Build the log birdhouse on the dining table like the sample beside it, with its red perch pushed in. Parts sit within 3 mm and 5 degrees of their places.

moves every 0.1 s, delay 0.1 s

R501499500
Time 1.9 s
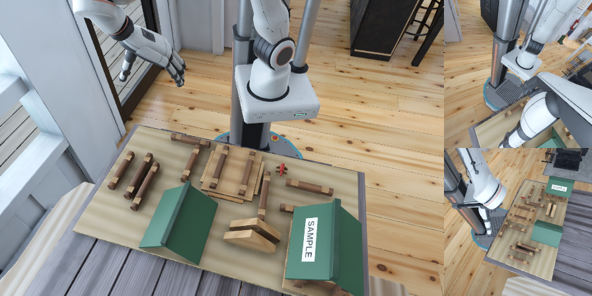C551 R447641436477596513593518530136t521485675i530648677m506649678r482650673l460647646e522562463

B496501500
R501500500 B486503500
B472505500
B459507500
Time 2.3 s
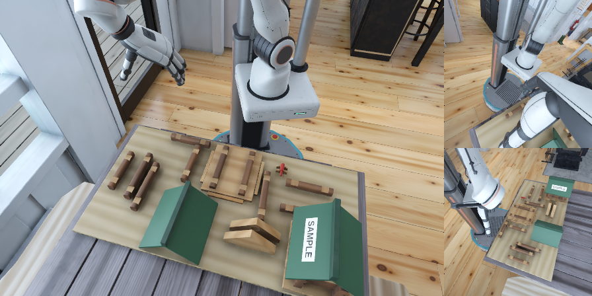C551 R447641440477596513594518530136t521484675i530648677m506649678r482650673l460647646e522562466

B449509500
B443511500
B440512500
B441511500
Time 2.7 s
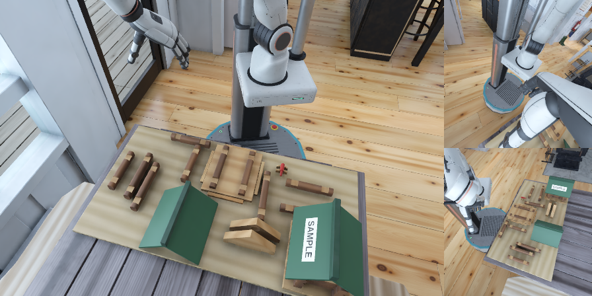C551 R449641460477596513594518530136t521484675i530648677m506649678r482650673l460647646e524562487

B445510500
B454509500
B465507500
B479504500
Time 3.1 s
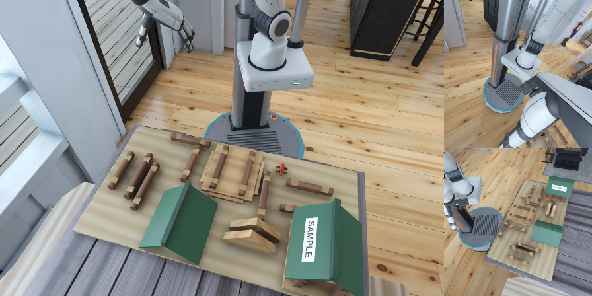C551 R452641486477597512593518530136t521484675i530648677m506649678r482650673l460647646e526562510

hold
hold
B500500500
R501499500500500500500i499500500m500497500
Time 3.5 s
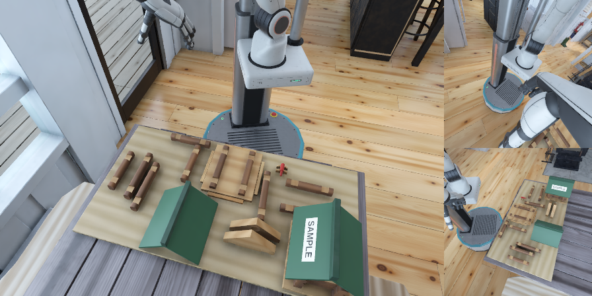C551 R452641489477597512593518530136t521484675i530648677m506649678r482650673l460647646e527562516

R501499502i497500500m500473498r500485502l500497502
Ri494500500m501438479r501441491l502469509
Ri493500499m502424446r502417458l509424494
Rm503446440r503431425l510414454
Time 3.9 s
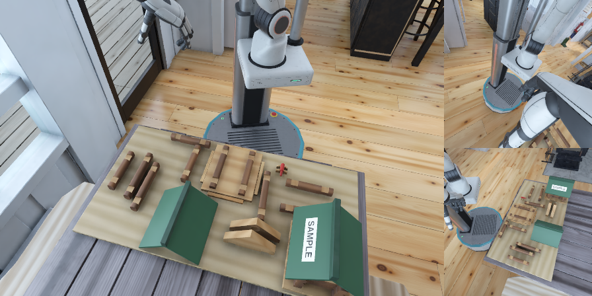C551 R452641489477597512593518530118t521484675i525648677m506599665r483606670l462625654e527562516

Rm502478458r502469435l506447436
Rl501487452
Rm500498491r501500492l499502479
Ri500501500m500500493r501500497l501501493
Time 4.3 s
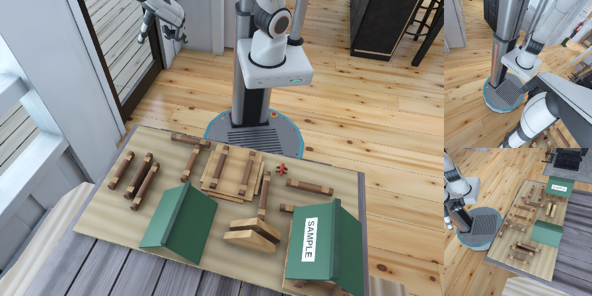C551 R452641489477597512593518530097t521484675i522643678m509562612r485557596l469555591e527562516

R501500499498501500500t500506501i500496500l501500496
R502500497496502499500t500511501i500490500
R504501492493503499500t500513501i500488500
R506504484490504498500t500513500i500489500
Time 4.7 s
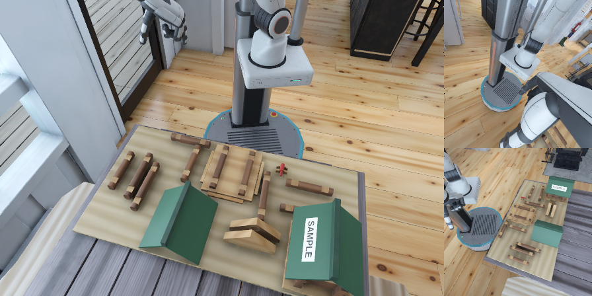C551 R452641488478597509594519528084t522493676i522635678m509562605r486557594l469555585e527562517

R508506479489505498500t499512500i499488500
R508507476489504498500t499512500i499488500
R509507475489504498500t500513500i500489500
R510507474489504498500t500512500i500489500
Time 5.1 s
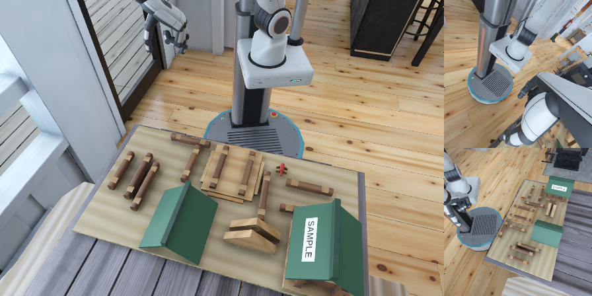C551 R455644478481598495596520518061t521509677i521620678m509562605r486557594l469555585e527561517

R510507474490504499500t500511500i500488500
R510509472490504499500t500510500i500488500
R510510472489504498500t500510500i500487500
R510510472489504498500t500510500i500494500
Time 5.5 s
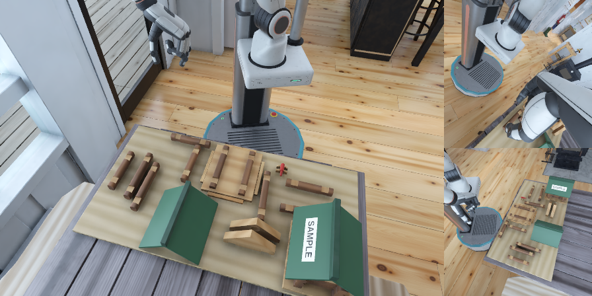C551 R459648465482597483598519509039t521523677i521605678m509562605r486557594l469555585e528561517

R510510472489504498500t500510500i500495500
R510511472489504499500t501503500i501493499l501500499
R511512472489504499500t501516497i502478495m500500497r500501497l501501497
R511512471489503499500t500503500i499499500m500500501r500501500l501500500
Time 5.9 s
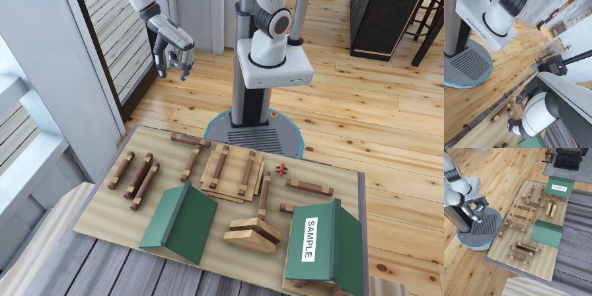C551 R462653452483594471598518500025t521532677i522596678m509562605r486557593l470555585e528561516

R510513472490503498500t500510498i500495499m500500499r500501499l500500499
R510514473490504498500t500495501i499511502m500500502r500500502l500500501
R511515473490504498500
R511515472490504499500
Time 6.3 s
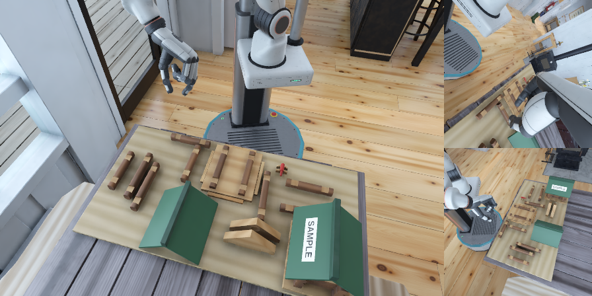C551 R466659439483590459599515492017t522539676i522593677m509562605r486557593l470556584e527562515

R510516472490504499500
R510516474490503499500
R510517475490503499500
R510518476490503499500
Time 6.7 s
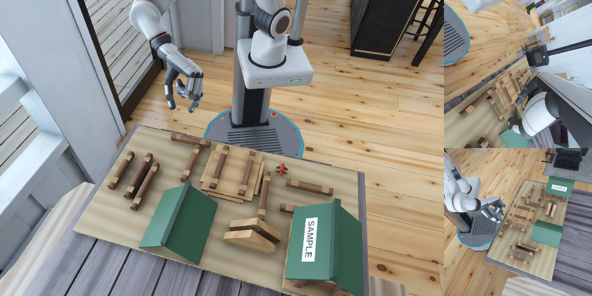C551 R470666426482584449598511484023t522535676i522597678m509562605r486557594l470556584e526563513

R509519477490503499500
R509520477491504499500
R508520479492503499500
R508522480491503499500
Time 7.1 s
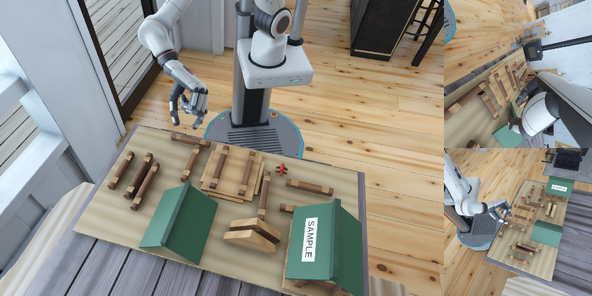C551 R473674416481578440597507478023t522535676i522597678m509562605r486557594l470556584e524564510

R508524482491503499500
R507525484492503499500
R506528486493503499500
R506532488493503499500
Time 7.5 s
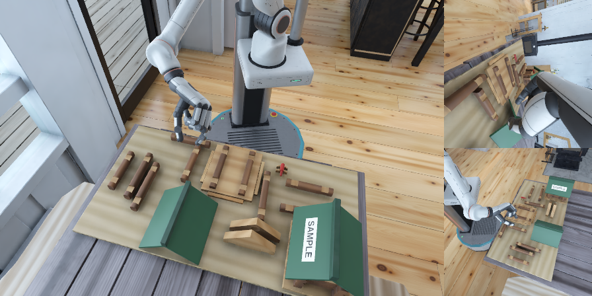C551 R475683408479572434596503473023t522535676i522597678m509562605r486557594l470556584e520568505

R505530492494502499500
R502522497
R501512500
R501504500
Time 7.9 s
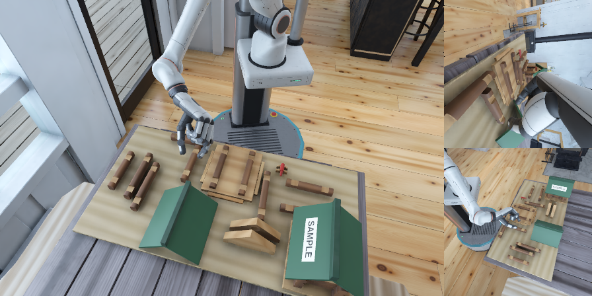C551 R476696404478567429595499470023t522535676i522597678m509562605r486557594l470556584e513573499

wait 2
R501499501
hold
R501499501
R501498501
hold
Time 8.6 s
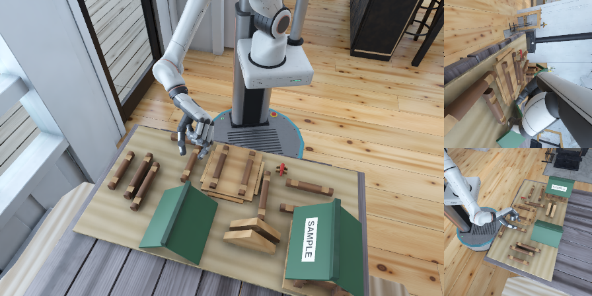C551 R476696404478567429595500470023t522535676i522597678m509562605r486557594l470556584e513574499

R501499501
hold
R501499501
R500500501
R497503504500500501500
R494508506
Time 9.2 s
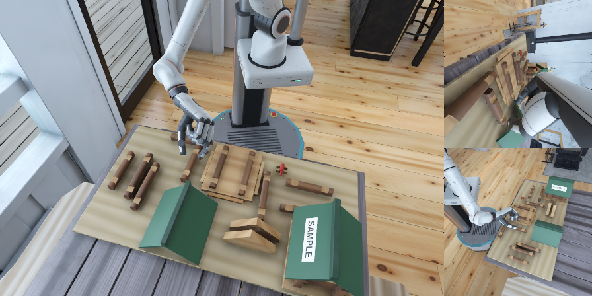C551 R476697404478567429595500470023t522535676i522597678m509562605r486557594l470556584e513574499

R496516504
R499523501t499503500i499498500
R501525500t500502500i500499500
R500523501t500506499i500494499m500500497r499500497l500500498
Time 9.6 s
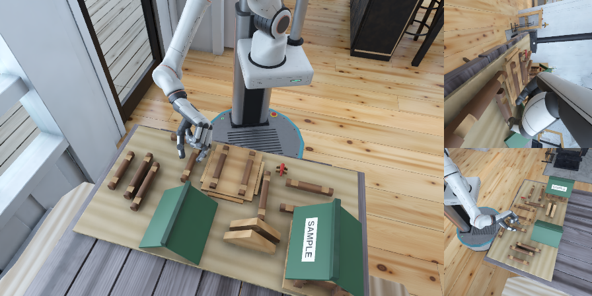C551 R474705405478567429596500470021t521537676i522597678m509562605r486557594l470556584e509577497

R500515501t500504500i500496500m500500501r499500500l501500500
R501507501t500508500i500491500m500500501r500500501l500500501
Rt500505501i500494501
Rt500503499i500496499m500500499r500500499l500500499
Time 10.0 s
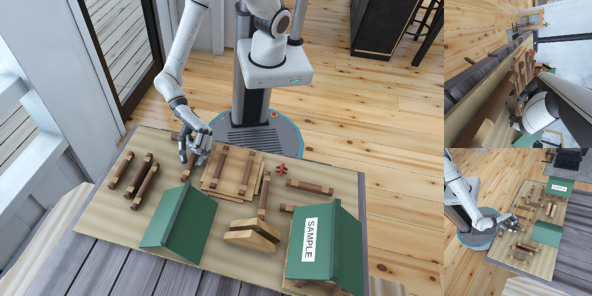C551 R474710405478567429595500470011t521543676i522590678m509562605r486557594l470556585e506581495

Rt500499500i500499500m499500500r499500500l501500500
Rt500503500i500497500r499500500
Rt500502501r500500501
Rt500503500
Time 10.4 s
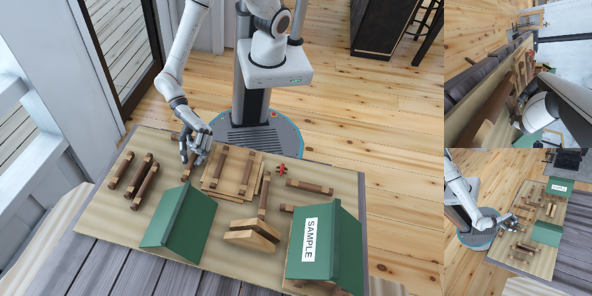C551 R474710405478567429595500470008t522545676i522587678m508562605r485557594l470556585e506581495

Rt500503499i500496499m501500499r500500499l500500499
Rt500509497i501490497m501500496r500500496l500500497
Rt501514496i502485495m500500495l501500496
Rm500500495r500500496l501501496
Rt501514496m500500495r500500496l501501496
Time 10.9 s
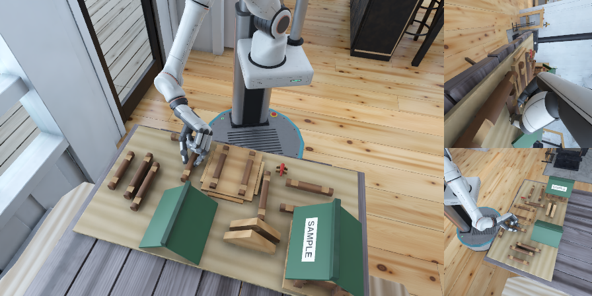C551 R474710405478567429595500470005t521547676i522585678m509562602r486557591l470556582e506581495

Ri502486496m500500496r500501496
Rm500500496r500501496l501501497
R500498501m500500496r500501496l500501497
R501491501500499502500
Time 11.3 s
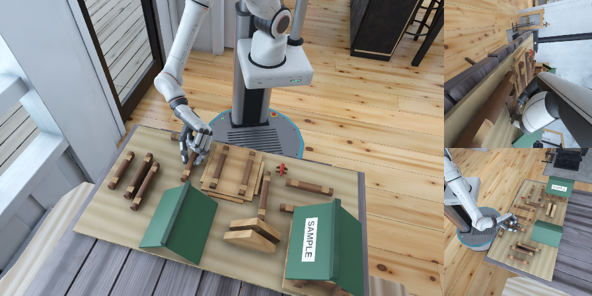C551 R474710405478567429595500470005t521547676i522584678m509562597r486557586l470557578e506581495

R501483501500496504500m500500496r500501496l500501497
R502480501501491507500
R502481501501487510500m500501496r500501497l500501497
R503483501501486512500r499502498l500501498
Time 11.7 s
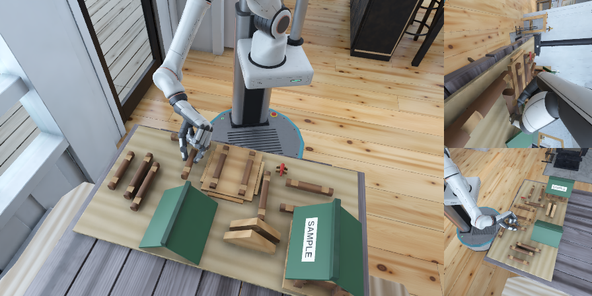C551 R475706406478566428597505474006t521547676i522584678m509562593r486558582l469558574e509577497

R503485501501485513500
R504487501501485512500
R504488501501486512500
R504489502501485512500
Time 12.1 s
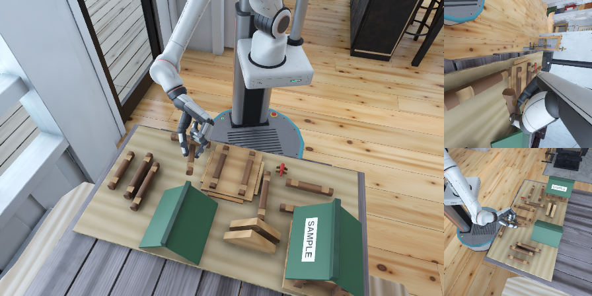C551 R476698406483563425597524498006t521547676i522584678m509563590r486560580l469559572e514574498

R504490501501485512500
R505491501501486512500
R505491501501485512500
R505492502501485511500
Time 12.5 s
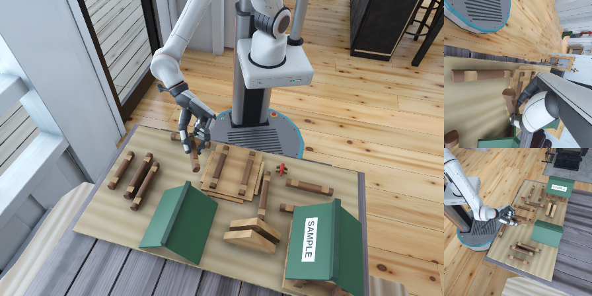C551 R478694406488562422589541519006t521547676i522584678m509563590r486560580l469559572e518571499

R506493501501485511500
R506493501501485511500
R505493501501485511500
R505494501501485510500
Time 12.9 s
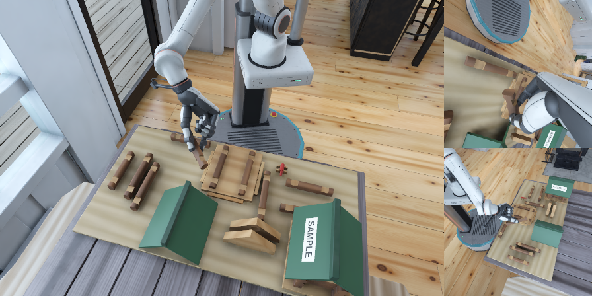C551 R481691406496562421573555539006t521547676i522584678m509563590r486560580l469559572e522569499

R505493501502485510500
R506493501502485511500
R506495501501485510500
R506495501501484510500
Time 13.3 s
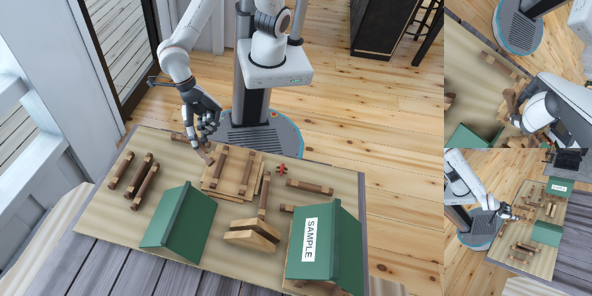C551 R483689406504563423553564556006t521547676i522584678m509563590r486560580l469559572e526567500

R505494501502484510500
R505494501502484510500
R506496501502485510500
R506496500502484510500
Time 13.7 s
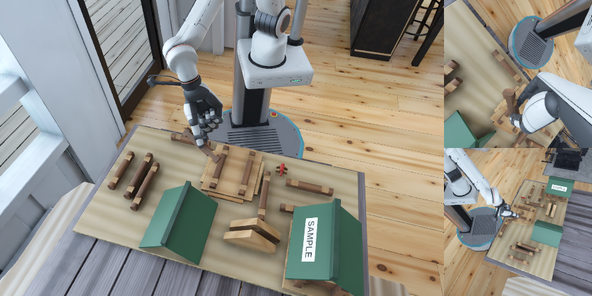C551 R486687407513566427528569567006t521547676i522584678m509563590r486560580l469559572e529566500

R506496500502484509500
R506496500503484509500
R506496501503484509500
R506496500502484509500
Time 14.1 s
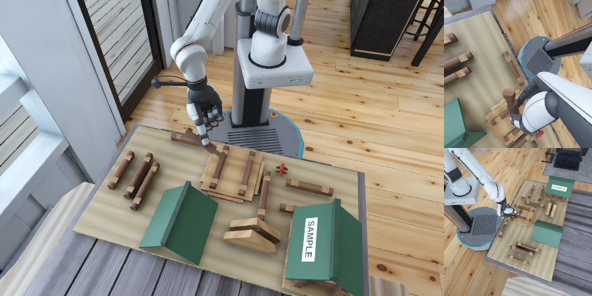C551 R488686407521571433501568573006t521547676i522584678m509563590r486560580l469559572e532565500

R506496500502484509500
R507496500503484509500
R507496500503483509500
R506497500503484509500
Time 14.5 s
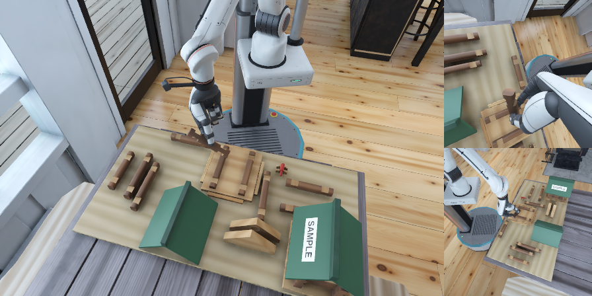C551 R491684407527577442473563573006t521547676i522584678m509563590r486560580l469559572e536564500

R506498500504484508500
R507498500504484508500
R507497500504483508500
R508497500503483508500
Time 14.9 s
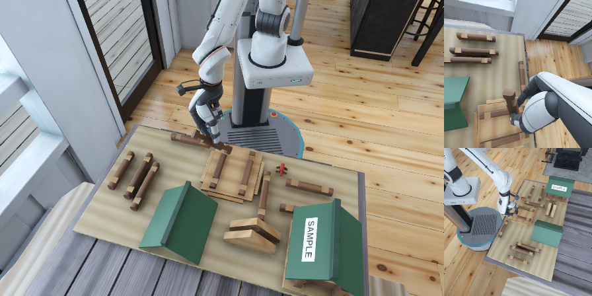C551 R494684408530584454449555566006t521547676i522584678m509563590r486560580l469559572e538564499

R507498499504484508500
R507498499504484508500
R507498499504483508500t502514496m500501499r500502499
R507498500504483508500
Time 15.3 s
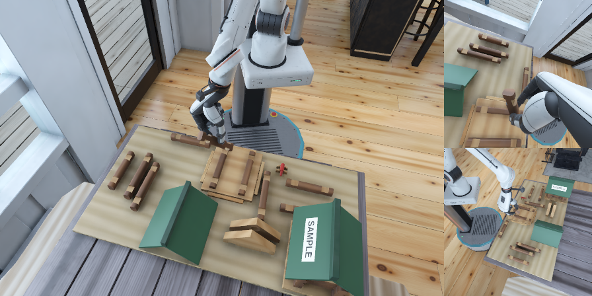C551 R497684408530590467428544554006t521547676i522584678m509563590r486560580l469559572e541563499

R508498500505484508500
R508499500505484508500
R508500500505483508500
R508500500505483508500
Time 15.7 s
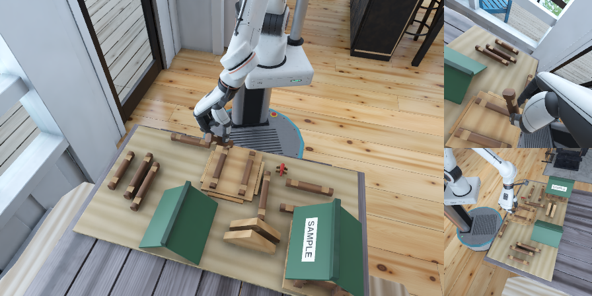C551 R500683408526595481412531536006t521547676i522584678m509564589r486561579l469559572e544563499

R508499499505484508500
R508500499505484507500
R508501500506484507500
R508501501506484508500
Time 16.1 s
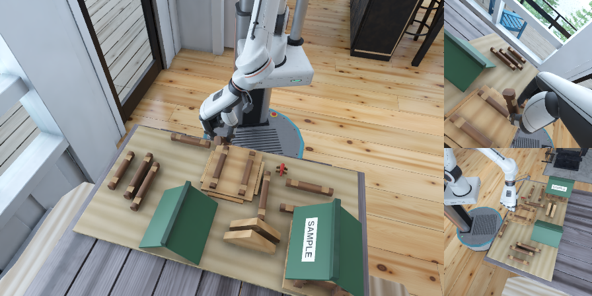C551 R503684408518598495403518514006t521547676i522584678m509564589r486561579l469559572e547563498

R508501500506485508500
R508501500506485507500
R508501500506484507500
R508501500506483507500
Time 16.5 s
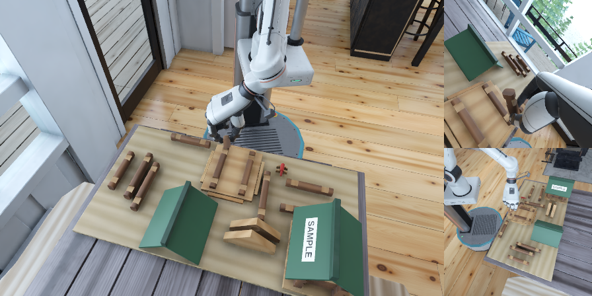C551 R506685408506599508401507492006t521547676i522584678m509564589r486561579l469559572e550563497

R508502500506484508500
R509503500506485508500
R509503501507485507500
R508503501507484507500
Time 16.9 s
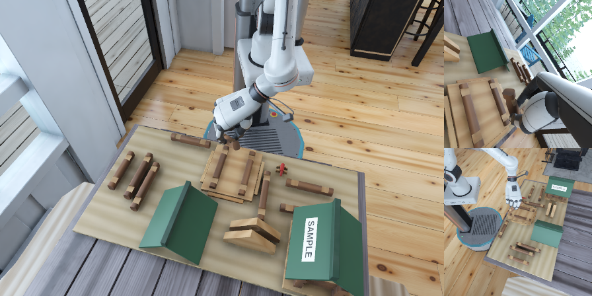C551 R508686409492598518405498468006t521547676i522584678m509564589r486561579l469559572e552563497

R508504501507485508500
R508504501507485508500
R508504501507485507500
R507505501507485507500
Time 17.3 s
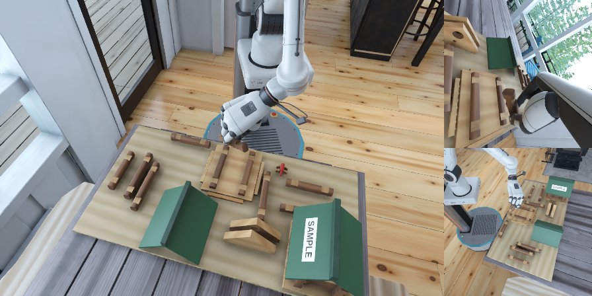C551 R511687409475593526416493446006t521547676i522584678m509564589r486561579l469559572e555563495

R508505501507485508500
R508506502507485508500
R508507502507485508500
R507508502508485508500
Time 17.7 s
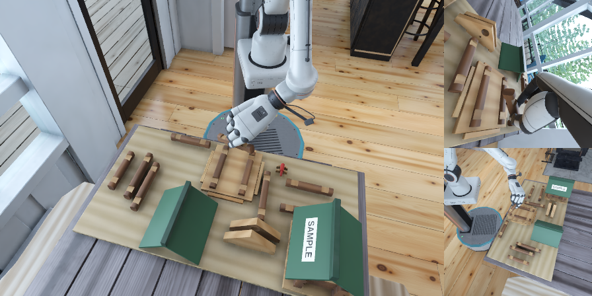C551 R514690409459586529431491428006t521547676i522584678m509564589r486561579l469559572e557564494

R507508502508485508500
R506509502507485508500
R507511502508484508500
R506512502508485508500
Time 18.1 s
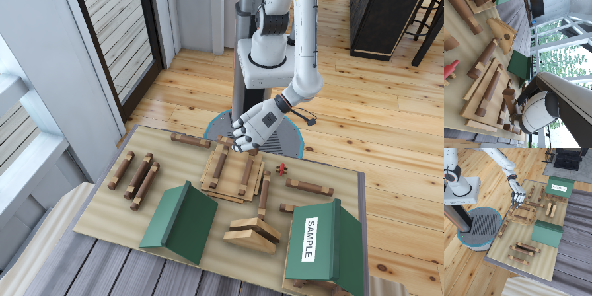C551 R516693409442577527451494413006t521547676i522584678m509564589r486561579l469559572e560565492

R505513502507487507500
R503514502504491505500
R502513502502495502500
R501507501
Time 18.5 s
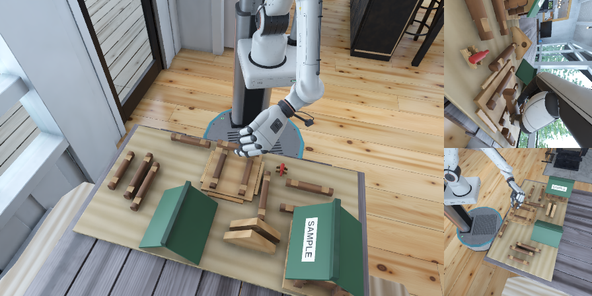C551 R518698410430567523469499405006t522547676i522584678m509564589r486561579l469559572e562568488

hold
hold
hold
hold
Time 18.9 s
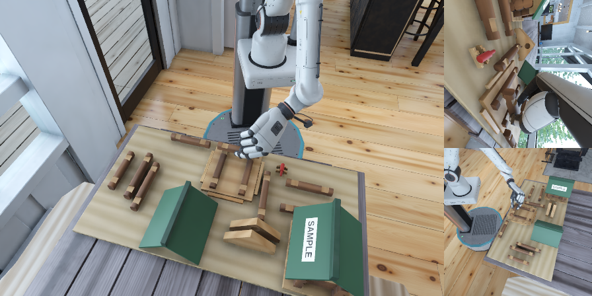C551 R518700410429567522470500405006t522547676i522584678m509564589r486561579l469559572e562568487

hold
R498500501
hold
R499499501
hold
